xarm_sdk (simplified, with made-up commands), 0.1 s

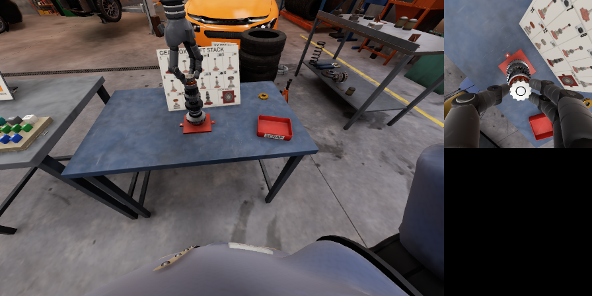R 728 88 254, 2 -2 -100, 80 -60 3, 36, tips 0 -28 175, 15 30 178, -15 30 178. Base. Camera 132 -7 525, 63 -4 -77, -6 -100 0
arm.set_servo_cartesian([728.5, 88.4, 254.0, 178.2, 0.4, 53.1])
arm.set_gripper_position(198)
arm.move_thumb(0.0, -27.6, 175.4)
arm.move_index(15.2, 30.3, 178.0)
arm.move_middle(-15.2, 30.5, 178.4)
base.move(0.0, 0.0, 0.0)

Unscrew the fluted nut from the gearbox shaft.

arm.set_servo_cartesian([727.4, 89.7, 253.0, 178.2, 0.4, 50.1])
arm.set_gripper_position(223)
arm.move_thumb(0.0, -30.6, 175.3)
arm.move_index(15.2, 31.2, 176.9)
arm.move_middle(-15.2, 32.7, 177.4)
base.move(0.0, -0.1, 0.0)
